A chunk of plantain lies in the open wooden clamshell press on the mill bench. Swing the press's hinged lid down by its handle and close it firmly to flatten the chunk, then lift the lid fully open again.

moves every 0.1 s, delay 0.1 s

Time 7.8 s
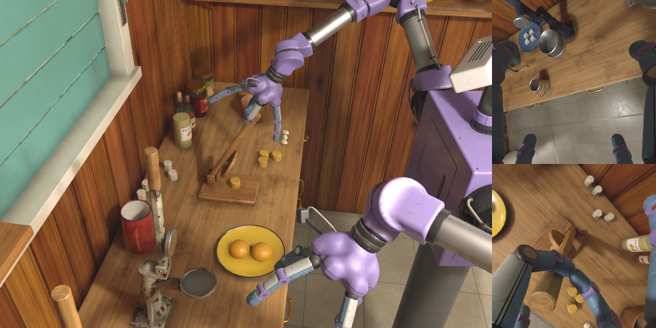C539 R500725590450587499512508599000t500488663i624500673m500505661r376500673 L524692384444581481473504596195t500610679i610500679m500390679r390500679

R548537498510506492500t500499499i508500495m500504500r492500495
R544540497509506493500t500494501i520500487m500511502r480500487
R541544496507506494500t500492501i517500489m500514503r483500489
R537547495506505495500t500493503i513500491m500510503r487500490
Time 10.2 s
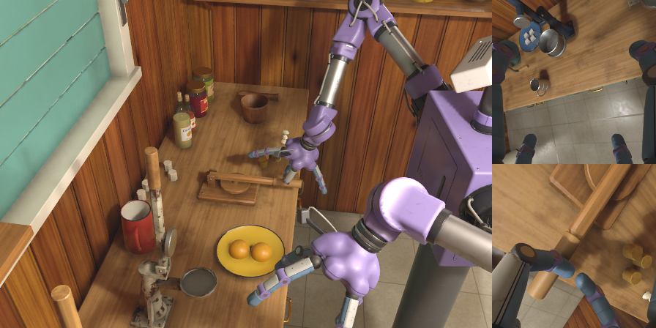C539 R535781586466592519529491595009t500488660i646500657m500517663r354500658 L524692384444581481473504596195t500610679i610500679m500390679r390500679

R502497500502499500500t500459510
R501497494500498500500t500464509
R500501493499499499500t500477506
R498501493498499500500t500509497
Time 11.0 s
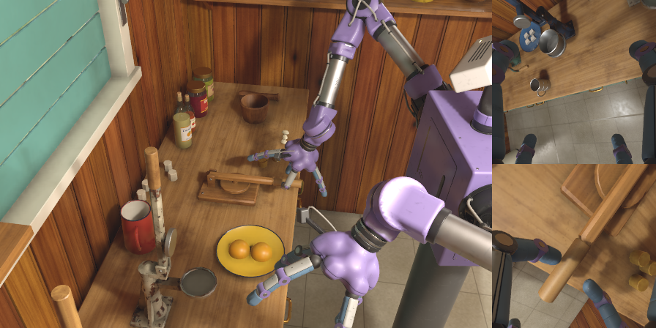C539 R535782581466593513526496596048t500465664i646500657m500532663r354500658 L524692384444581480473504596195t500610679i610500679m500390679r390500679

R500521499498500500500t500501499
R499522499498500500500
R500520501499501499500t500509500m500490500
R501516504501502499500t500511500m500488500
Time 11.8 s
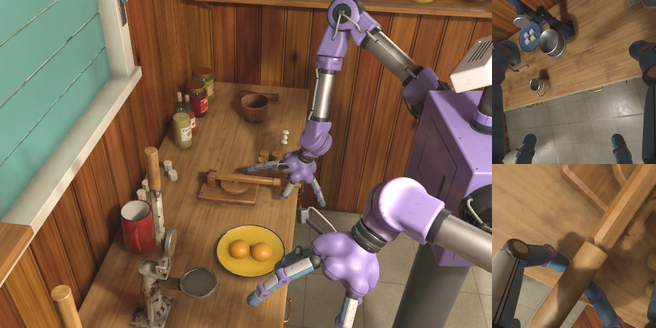C539 R535795584468593516528494596022t500479663i646500657m500521663r354500658 L524692384444581481473504596195t500610679i610500679m500390679r390500679

Rt500502498i500500501m500495497r501500501
Rt500508495i495500504m500488492r504500504
Rt500504501i499500500m500496501r500500499
Ri502500498m500499504r498500498
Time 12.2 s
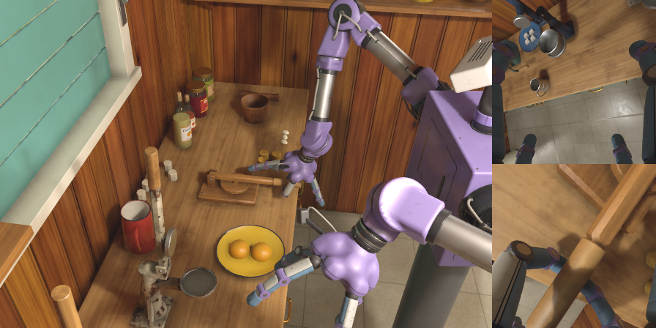C539 R535795585467593516529494595007t500485659i643500660m500512657r357500661 L524692384444581481473504596195t500610679i610500679m500390679r390500679

Rt500501504m500501506
Rt500504501m500497502r498500498
Rt500505500m500495500
Rt500505500m500494500
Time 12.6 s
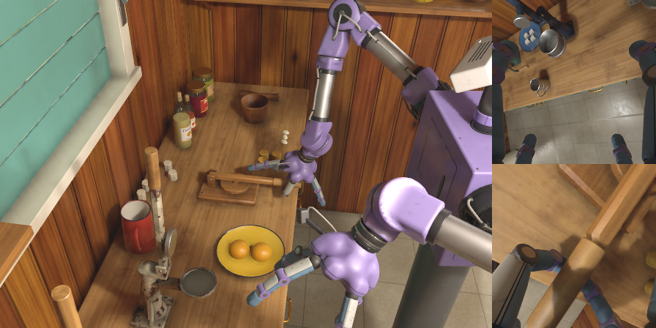C539 R535795585467593516529494595003t500488663i646500657m500511663r355500658 L524692384444581481473504596195t500610679i610500679m500390679r390500679

R500498500t500505500
R500494500501500500500t500505496i497500503m500492494r502500502
R500488500t500509493i493500506m500486489r507500505
R501483499501499500500t500504496i493500506m500492494r508500506
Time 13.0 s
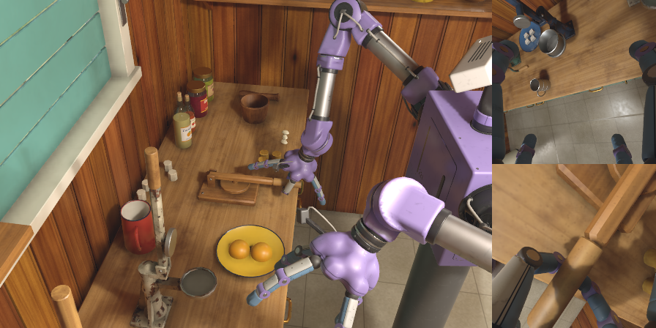C539 R535793585467593517529493595000t500492663i645500658m500507663r355500658 L524692384444581481473504596195t500610679i610500679m500390679r390500679

R501477500501499500500t500502499i492500506m500496498r508500506
R500467500502499501500t500502498i492500506m500497498r506500504
R499458499t500508493i492500506m500489491r504500503
R496453499501499501500t500515486i492500505m500480481r504500503
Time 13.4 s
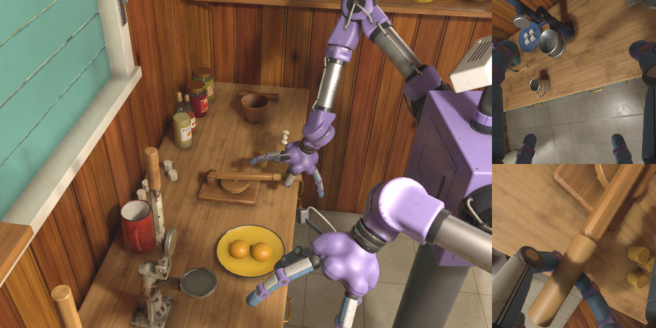C539 R536783585467592519528490596000t500490665i635500666m500506663r365500665 L524692384444581481473504596195t500610679i610500679m500390679r390500679

R492449500501498501500t500519482i492500505m500476475r504500503
R488446500500497502500t500518484i492500505m500479479r508500505
R483446501498497503500t500513488i492500505m500485485r508500505
R477447503497496503500t500509491i491500505m500491490r508500505
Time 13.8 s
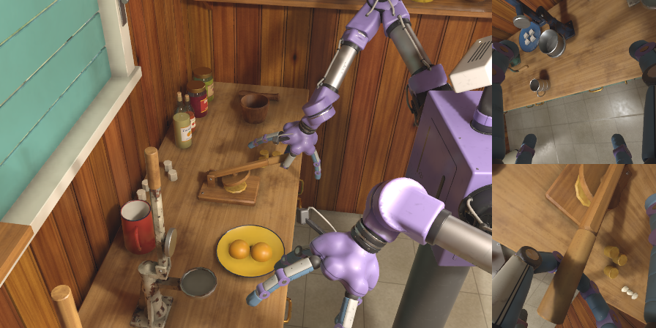C539 R532761585464592519525490596000t500491664i626500672m500504661r371500669 L524692384444581481473504596195t500610679i610500679m500390679r390500679

R471448505497496504500t500504495i491500504m500497495r509500505
R466451505495496505500t500500498i491500504m500502500r509500504
R461454507494495505500t500502497i498500501m500499498r506500503
R457457508493495506500t500509491i506500497m500489490r498500500
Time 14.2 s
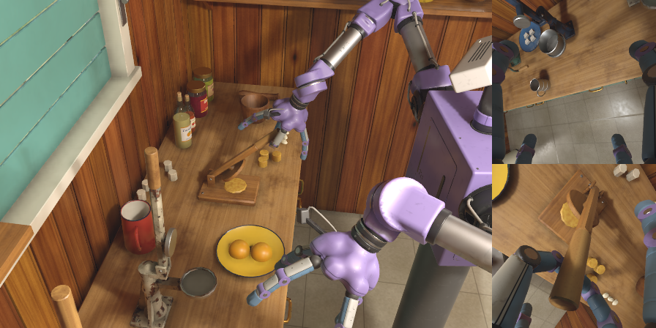C539 R520741587459591511519496598000t500489664i615500677m500506661r381500675 L524692384444581481473504596195t500610679i610500679m500390679r390500679

R454460509493495507500t500516485m500480480
R452465511493496507500t500516485i502500499m500480480r500500501
R451471513493496508500t500513487i501500499m500484483r501500500
R451477515494497508500t500504493i510500494m500495492r491500495
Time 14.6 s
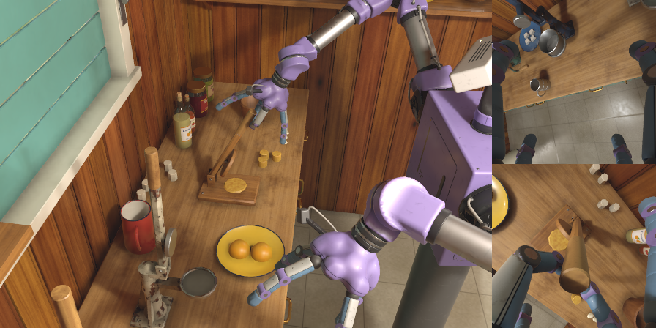C539 R501726589452588500511506599000t500491661i621500675m500505659r379500675 L524692384444581480473504596195t500610679i610500679m500390679r390500679

R455482516494498508500t500492500i519500488m500510501r483500490
R458487514495498507500t500487503i520500487m500517505r480500487
R463491512496498507500t500488504i517500488r487500490
R468493508496499506500t500491505m500509504r493500494
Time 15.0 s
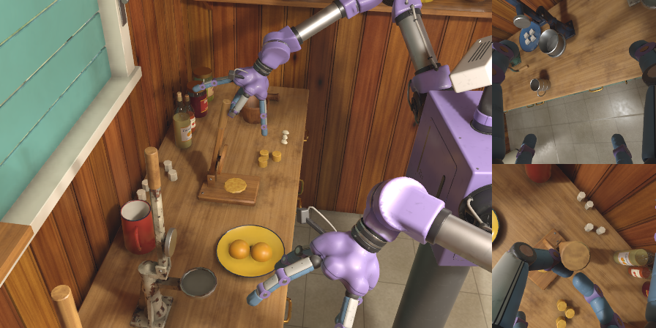C539 R484719594444582491506515599011t500484660i639500663m500515660r362500664 L524692384444581480473504596195t500610679i610500679m500390679r390500679

R474496505496500505500t500495504m500502501r495500496
R479498504497500504500t500497505m500499501r493500494
R484499504t500498505m500498500r492500493
R487499503499501502500t500498505m500498500r496500496
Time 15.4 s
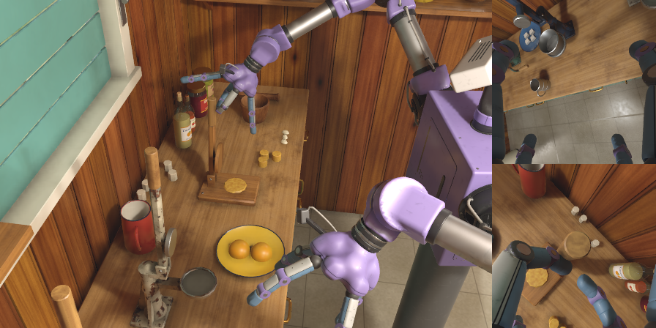C539 R475717596439578485503521598017t500483661i646500658m500520663r357500660 L524692384444581481473504596195t500610679i610500679m500390679r390500679

R488499503t500498505m500498500
R488499505500501502500t500497506
Rm500499500
Rt500496507m500499500
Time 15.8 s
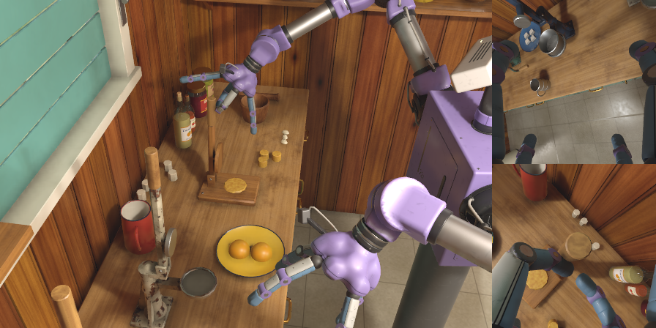C539 R475717595439577483501522598012t500486661i646500658m500518663r355500658 L525692384444581481473504596195t500610679i610500679m500390679r390500679

Rt500495507m500499500
R490499505t500482507m500511500
R494497504t500471509m500522507
R500493502500502499500t500455518m500531516
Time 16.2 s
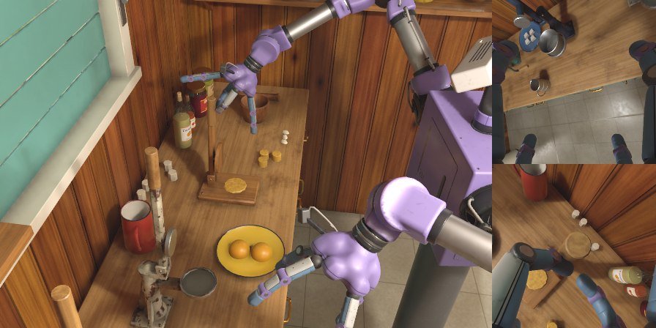C539 R475717596438577483500521598018t500484661i646500658m500522663r354500658 L524692384444581481473504596195t500610679i610500679m500390679r390500679

R508488498t500449518m500524513
R515486495500501499500t500452514m500516508
R521485496500500498500t500487503m500507503
R527480497t500508502
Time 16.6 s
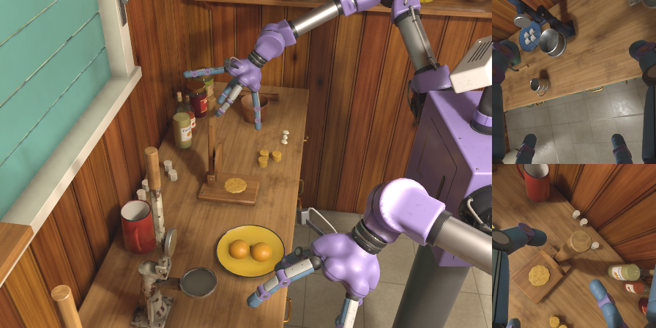C539 R480712594439577483500521598099t500431678i646500658m500550678r354500658 L524692383444581481473504596195t500610679i610500679m500390679r390500679

R528475497t500517500 L501500500
R526475496500501500500t500511499
R523476496
R519479497500502500500
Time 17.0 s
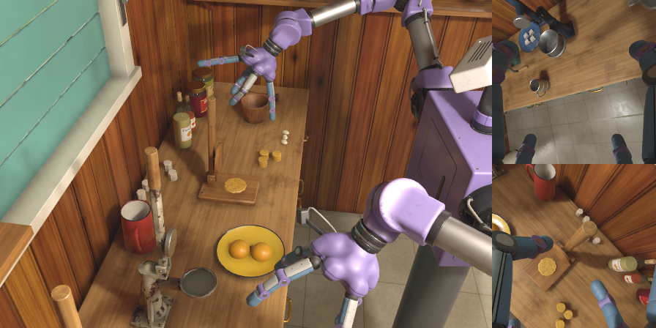C539 R491701593438577484501521598086t500447679i646500658m500552679r354500658 L524692384444581481473504596195t500610679i610500679m500390679r390500679

R514485498 L500500500
R508491498500501500500
R503496500
hold
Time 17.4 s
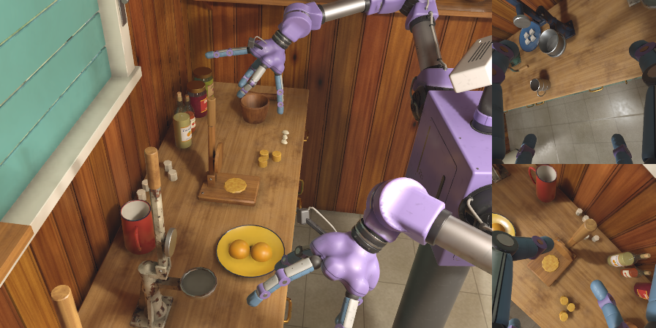C539 R496695593438577485503521598085t500447679i646500658m500552679r354500658 L524692384444581481473504596195t500610679i610500679m500390679r390500679

hold
L500500501
hold
hold
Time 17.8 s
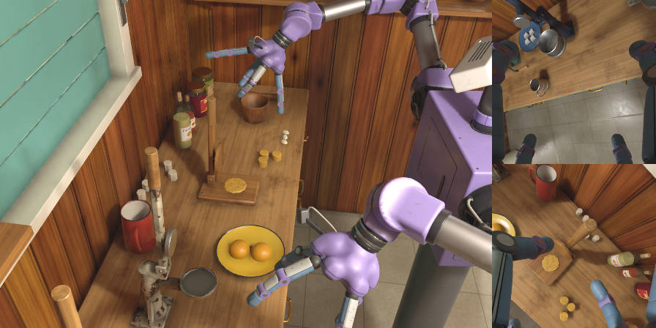C539 R496695593438577485503521598085t500447679i646500658m500552679r354500658 L524692384444581481473504596195t500610679i610500679m500390679r390500679

hold
hold
hold
hold
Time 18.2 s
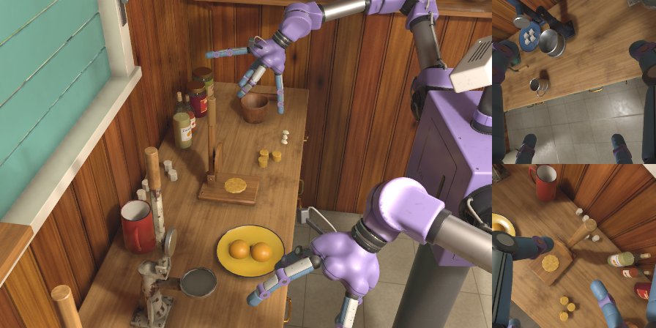C539 R496695593438577485503521598085t500447679i646500658m500552679r354500658 L524692384444581481473504596195t500610679i610500679m500390679r390500679

hold
hold
hold
hold
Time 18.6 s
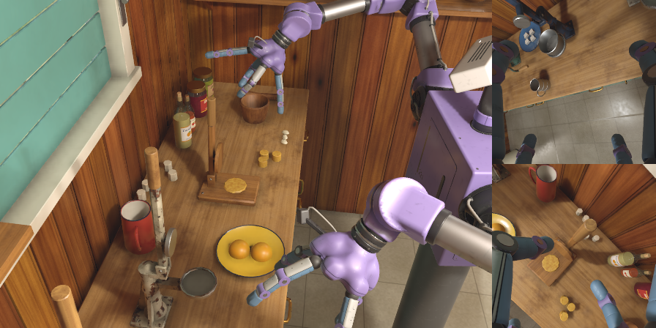C539 R496695593438577485503521598085t500447679i646500658m500552679r354500658 L524692384444581481473504596195t500610679i610500679m500390679r390500679

done
